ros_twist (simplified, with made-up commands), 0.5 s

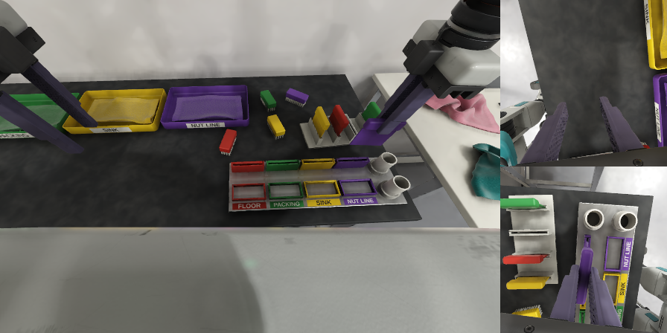R 409 -293 180, 0 0 -100, -100 4 0, 15. L 347 311 221, 0 0 -100, 100 1 0, 50. Base. Head 0 60. Camera 137 0 465, 50 0 -87, 0 -100 0

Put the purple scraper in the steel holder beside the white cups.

right_twist: {linear: {x: -0.015, y: 0.004, z: -0.067}, angular: {x: 0.00, y: 0.00, z: 0.13}}
right_gripper: {position: 0.000}
left_twist: {linear: {x: 0.000, y: 0.000, z: 0.000}, angular: {x: 0.00, y: 0.00, z: 0.00}}
left_gripper: {position: 0.050}
cmd_vel: {linear: {x: 0.000, y: 0.000}, angular: {z: 0.000}}
head: {pan: 0.00, tilt: 0.00}
